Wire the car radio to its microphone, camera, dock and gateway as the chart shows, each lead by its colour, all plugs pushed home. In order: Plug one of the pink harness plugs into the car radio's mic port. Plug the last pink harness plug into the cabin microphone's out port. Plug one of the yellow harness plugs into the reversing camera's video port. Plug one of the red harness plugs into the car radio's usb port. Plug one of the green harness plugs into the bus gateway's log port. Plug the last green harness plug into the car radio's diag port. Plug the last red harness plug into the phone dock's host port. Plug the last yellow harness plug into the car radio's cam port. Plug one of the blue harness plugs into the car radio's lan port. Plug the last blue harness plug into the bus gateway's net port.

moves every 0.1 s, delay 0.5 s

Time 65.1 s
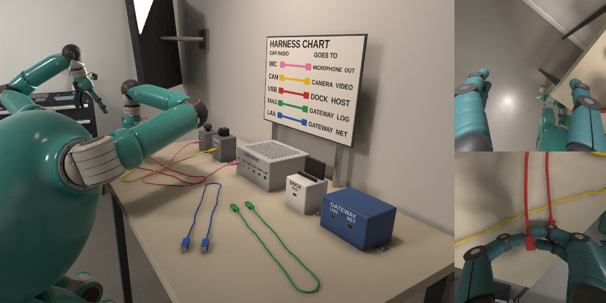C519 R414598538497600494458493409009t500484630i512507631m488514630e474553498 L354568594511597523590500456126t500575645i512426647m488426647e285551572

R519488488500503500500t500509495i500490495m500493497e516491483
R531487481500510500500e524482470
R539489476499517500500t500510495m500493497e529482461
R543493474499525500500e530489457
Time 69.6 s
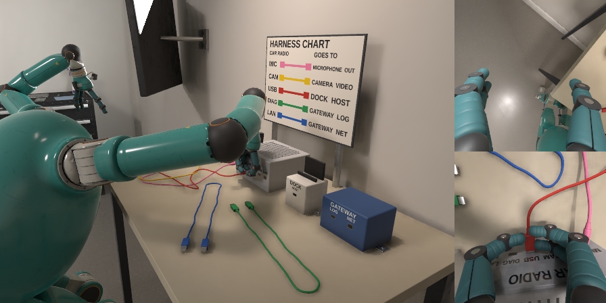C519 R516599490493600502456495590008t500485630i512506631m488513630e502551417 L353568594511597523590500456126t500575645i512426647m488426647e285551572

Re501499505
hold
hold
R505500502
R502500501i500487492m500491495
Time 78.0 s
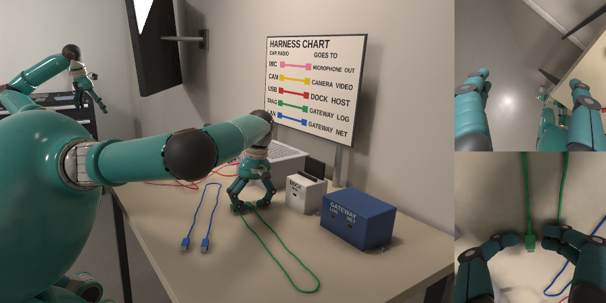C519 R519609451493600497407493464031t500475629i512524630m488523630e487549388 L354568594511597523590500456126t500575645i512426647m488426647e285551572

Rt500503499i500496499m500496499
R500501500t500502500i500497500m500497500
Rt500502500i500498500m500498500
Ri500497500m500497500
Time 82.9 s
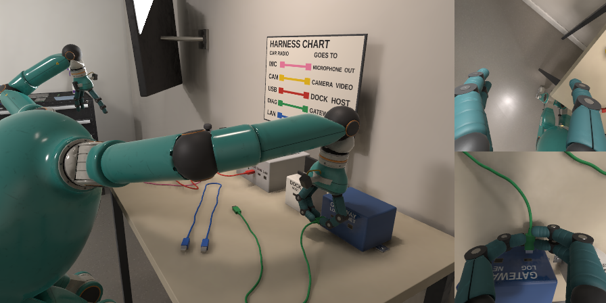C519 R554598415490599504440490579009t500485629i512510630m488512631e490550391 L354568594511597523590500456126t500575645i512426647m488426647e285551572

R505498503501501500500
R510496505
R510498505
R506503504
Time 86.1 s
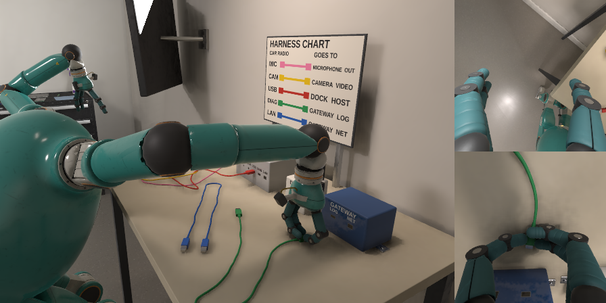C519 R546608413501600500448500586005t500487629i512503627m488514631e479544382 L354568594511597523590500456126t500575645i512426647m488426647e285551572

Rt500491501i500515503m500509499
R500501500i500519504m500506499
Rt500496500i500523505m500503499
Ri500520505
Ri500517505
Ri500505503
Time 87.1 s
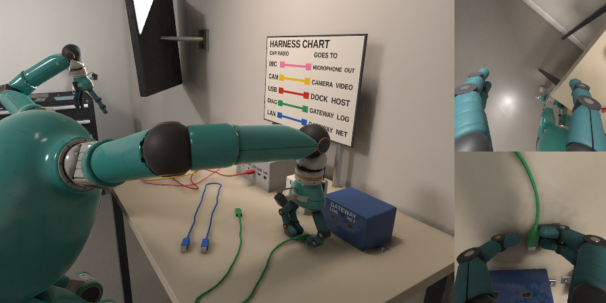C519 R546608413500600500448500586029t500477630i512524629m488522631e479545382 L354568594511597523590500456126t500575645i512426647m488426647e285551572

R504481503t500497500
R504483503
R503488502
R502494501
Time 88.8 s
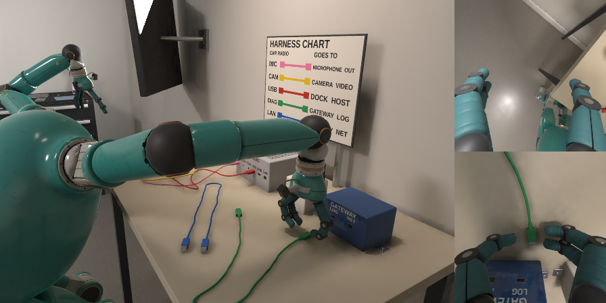C519 R547605415500600500441501581040t500471630i512528631m488527630e480545382 L354568594511597523590500456126t500575645i512426647m488426647e285551572

Rt500504498i500495499m500495499
Rt500509496i500491497m500491497
R501501500t500508496
Rt500498502i500503502m500503502
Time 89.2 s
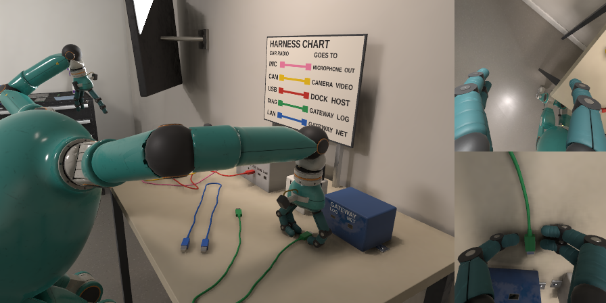C519 R546609415500600500437500578030t500476629i512523630m488522630e480545382 L354568594511597523590500456126t500575645i512426647m488426647e285551572

R500499500m500507503
Ri500499502m500503502
Rt500498501m500501501
Rm500500501
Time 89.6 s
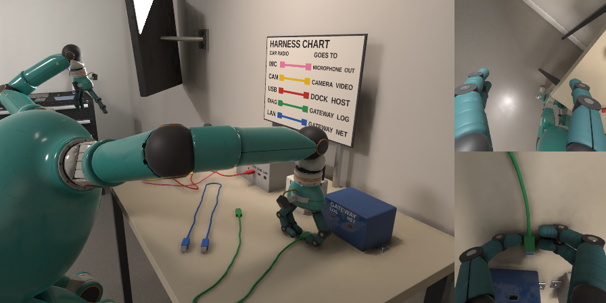C519 R546610415500600500437500578017t500482627i512516629m488516628e480546382 L354568594511597523590500456126t500575645i512426647m488426647e285551572

Ri500495500
Ri500495500
hold
Ri500495500
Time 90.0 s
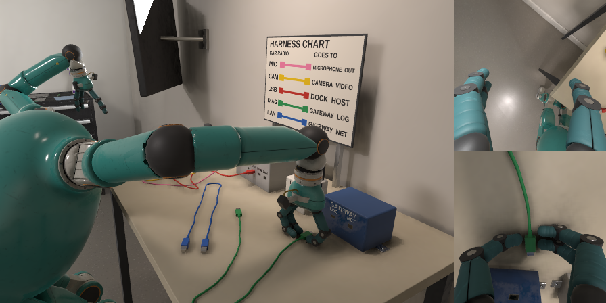C519 R547609415500600500437500578022t500479629i512517630m488519630e480546382 L354568594511597523590500456126t500575645i512426647m488426647e285551572

Ri500495500
Ri500495500m500501500
Rt500502500i500500499m500499500
Rt500506499i500499499m500496499
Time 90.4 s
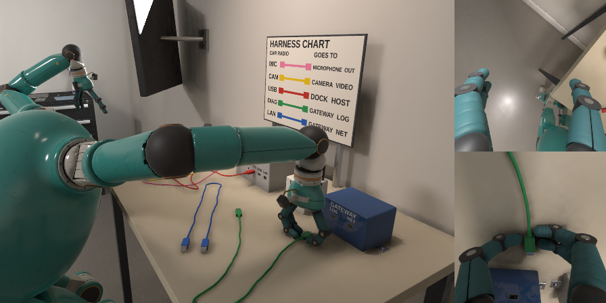C519 R547609415500600500437500578019t500479629i512511630m488518630e480545382 L354568594511597523590500456126t500575645i512426647m488426647e285551572

R500499500t500509497i500497498m500493498
Rt500511495i500494497m500492497
Rt500507497
Ri500495498m500495499
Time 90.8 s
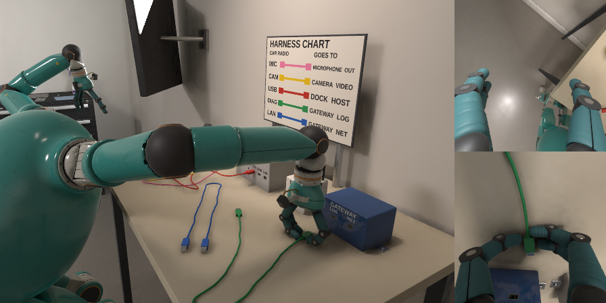C519 R547609415500600500437500578016t500479629i512507630m488518630e480545382 L354568594511597523590500456126t500575645i512426647m488426647e285551572

hold
Ri500495498
Ri500494498m500494498
hold
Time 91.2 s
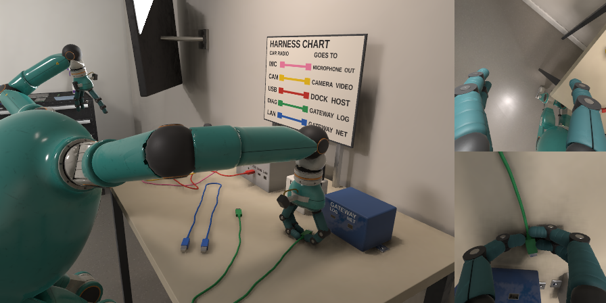C519 R547609415500600500437501578009t500484628i512506629m488515630e480545382 L354568594511597523590500456126t500575645i512426647m488426647e285551572

hold
R500499500
R500498500t500507497i500494497m500494497
R500496500
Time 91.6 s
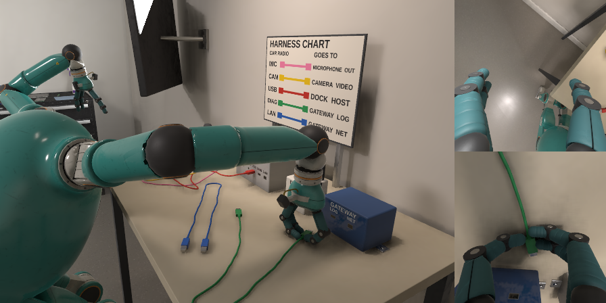C519 R547609415500600500437501578008t500485629i512505630m488515630e480545382 L354568594511597523590500456126t500575645i512426647m488426647e285551572

R500493500
R500490500
R501486500
R501484499
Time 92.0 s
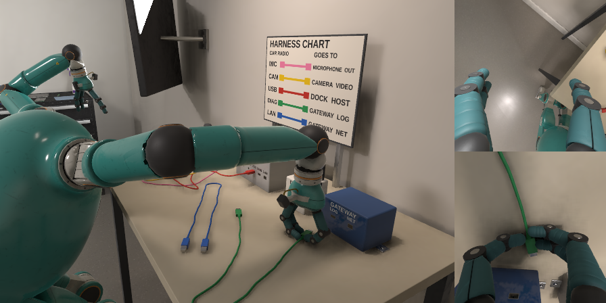C519 R547609415500600500437501578008t500484629i512505630m488515631e480545382 L354568594511597523590500456126t500575645i512426647m488426647e285551572

R500483500
R500484500
R500488500
R500493500
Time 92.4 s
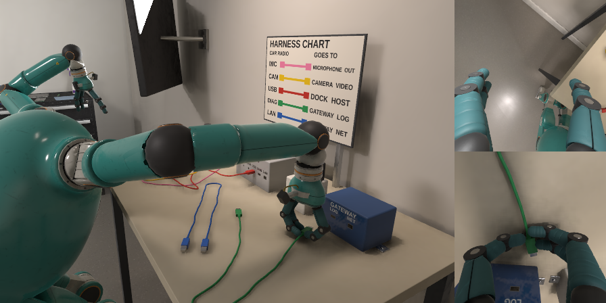C519 R546605415500600500437501578008t500485629i512505631m488515631e480545382 L354568594511597523590500456126t500575645i512426647m488426647e285551572

hold
hold
hold
R510501499501509502500
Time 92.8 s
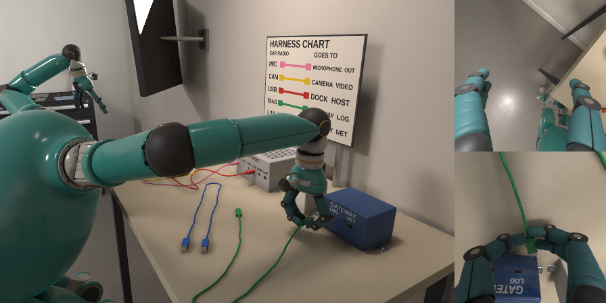C519 R547598415500600500437501578008t500485629i512505631m488515631e480545382 L354568594511597523590500456126t500575645i512426647m488426647e285551572

R519502498502518505500
R519504500502521506500
R514504503502519505500
R507502502501512503500
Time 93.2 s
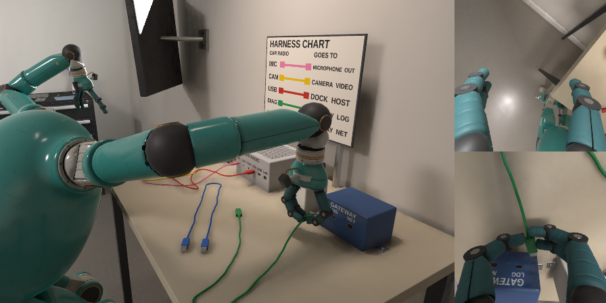C519 R547597415500600500437500578008t500485629i512505631m488515631e480545382 L354568594511597523590500456126t500575645i512426647m488426647e285551572

R502500501
hold
R500500500
hold
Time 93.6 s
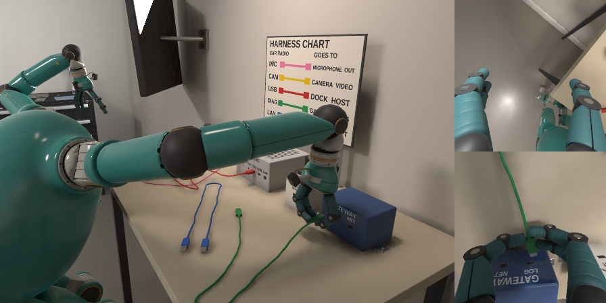C519 R552598415494600503455495589008t500485629i512505631m488515631e486548388 L354568594511597523590500456126t500575645i512426647m488426647e285551572

hold
hold
hold
R500500499
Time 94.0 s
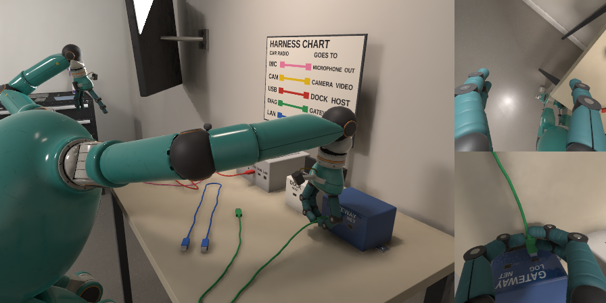C519 R554598415492600504465493593008t500485629i512505631m488515631e489550390 L354568594511597523590500456126t500575645i512426647m488426647e285551572

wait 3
R502498502501500498500
R504496503502500498500
R505498503
R505502503501500499500
R504504502
R503504502
R503502502
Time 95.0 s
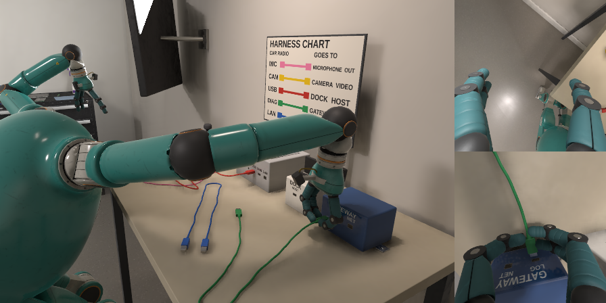C519 R555598415493600505464493593008t500485629i512505630m488515631e488549390 L354568594511597523590500456126t500575645i512426647m488426647e285551572

R503500502
R504499502t500508496
R505499503i500493497m500493497
Rt500509495i500493496m500492496
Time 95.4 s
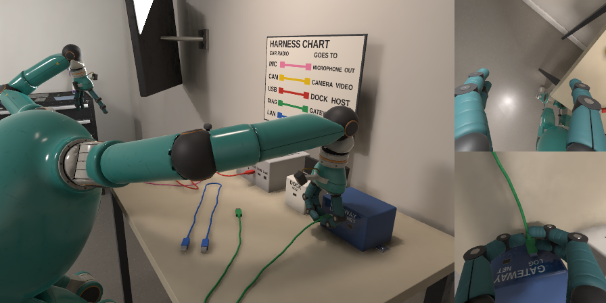C519 R556598417495600507464492593008t500485629i512505630m488515631e489550391 L354568594511597523590500456126t500575645i512426647m488426647e285551572

Rt500510495m500491496
Ri500493496
hold
hold
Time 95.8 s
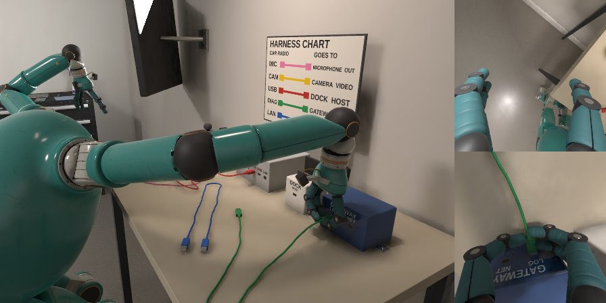C519 R557599417494600506464492593008t500485629i512504630m488515631e490551392 L354568594511597523590500456126t500575645i512426647m488426647e285551572

R505500503
R506500504
hold
hold
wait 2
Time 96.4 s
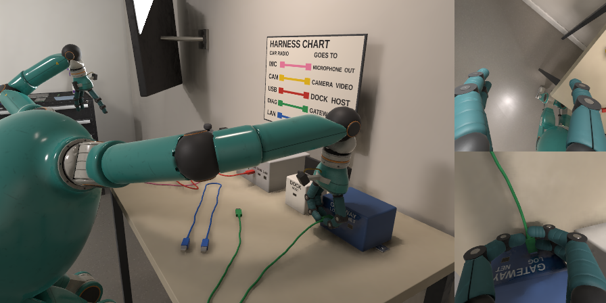C519 R558598417494600506464492593008t500484630i512504631m488515631e491551392 L354568594511597523590500456126t500575645i512426647m488426647e285551572

R504500503t500513492i500490494m500489494
R505499504t500514492m500488494
R506499505
R507499505
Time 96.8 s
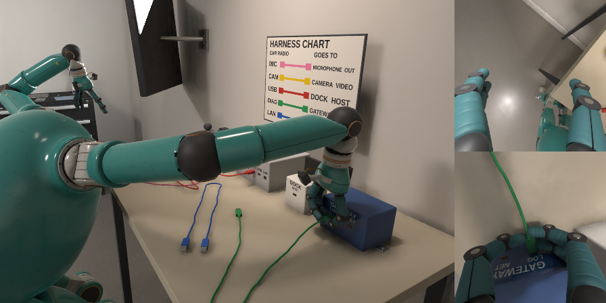C519 R559598418495600506464492593008t500485630i512504631m488515631e491551393 L354568594511597523590500456126t500575645i512426647m488426647e285551572

hold
hold
hold
R503500503
R501500501i500489493
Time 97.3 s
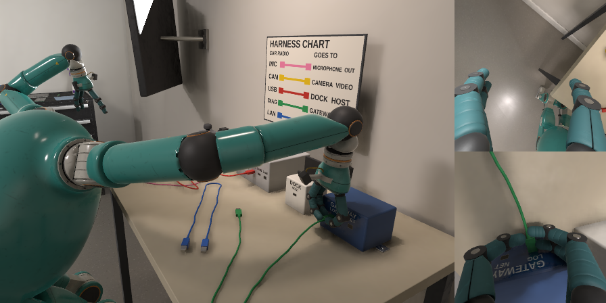C519 R559598418494600506464492593008t500485630i512504631m488515631e492552394 L354568594511597523590500456126t500575645i512426647m488426647e285551572

R500500501t500510494i500495495m500492495
Rt500502498i500505499m500498498
Rt500497499i500511499m500503499
Rt500496500i500513500m500504499
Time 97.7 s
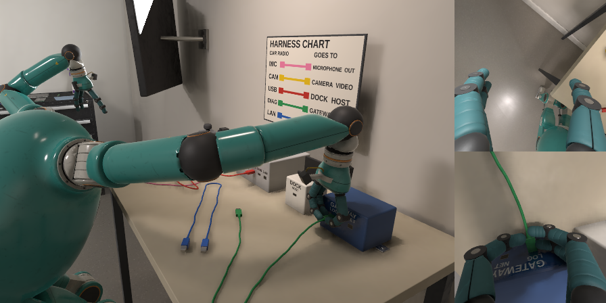C519 R559598418494600506464492593008t500485630i512504631m488515631e492552394 L353568594511597523590500456126t500575645i512426647m488426647e285551572

Rt500496501i500511501
Rt500497500i500506501m500503500
Rt500499500
hold
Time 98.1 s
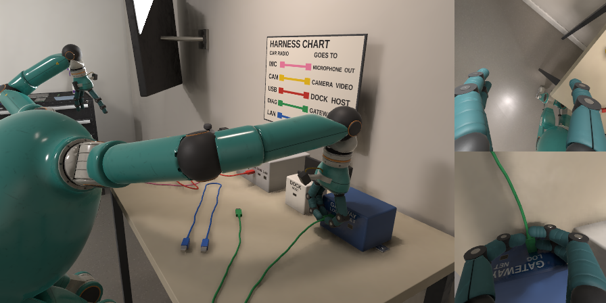C519 R559598418495600507464492593011t500484629i512508630m488516631e491551393 L354568594511597523590500457126t500575645i512426647m488426647e285551572

Rt500501500
hold
hold
R500496500
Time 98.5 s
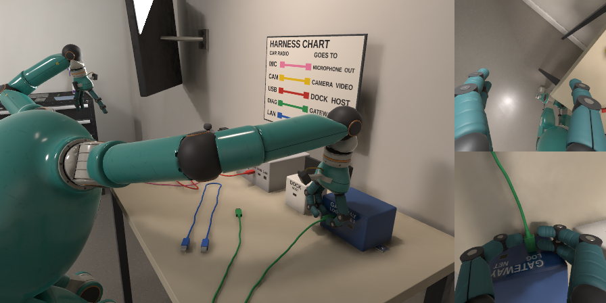C519 R559598418495600507464492593021t500480630i512518631m488518630e491551393 L354568594511597523590500456126t500575645i512426647m488426647e285551572

R499493500499499500500t500496500i500504500m500505501
R493496499499495499500t500487501i500513500m500515500
R485500498498490498500t500487500i500513500m500514500
R481502497497486497500m500509500
R482502498497484497500m500502500
R486502499498485498500
R490502499499488498500
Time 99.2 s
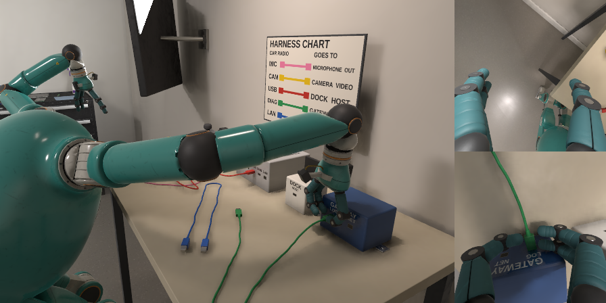C519 R558597418495600506463493592025t500479630i512520631m488521631e491551392 L354568594511597523590500456126t500575645i512426647m488426647e285551572

R495501499499493499500
hold
hold
hold
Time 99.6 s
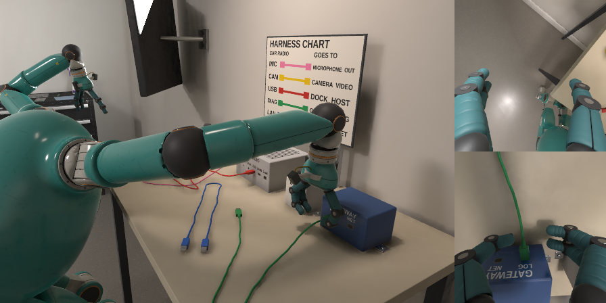C519 R552597417498600501446498584047t500468630i512531631m488532631e485547387 L354568594511597523590500456126t500575645i512426647m488426647e285551572

hold
R494491499
R487482500
R477481509e488496490
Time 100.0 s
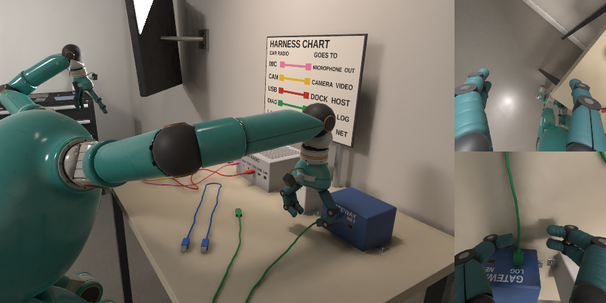C519 R549598417500600500437500578048t500467630i512532631m488532631e483546385 L354568594511597523590500456126t500575645i512426647m488426647e285551572

R468487519500499500500e487497489
R463493527500494500500e487497490
R462498530500487500500
R462501531500479501500
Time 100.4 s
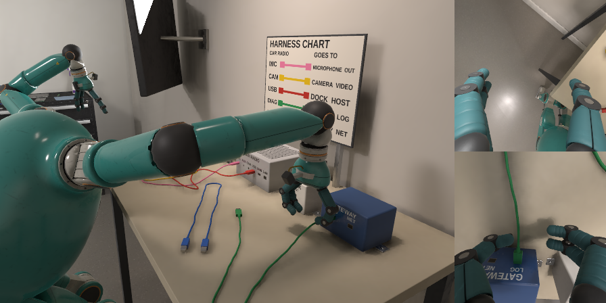C519 R548595417500600500437500578048t500467630i512532631m488532631e482545384 L354568594511597523590500456126t500575645i512426647m488426647e285551572

R463504530501472501500
R466508527501470501500
R470510523500469501500
R476511519500469501500
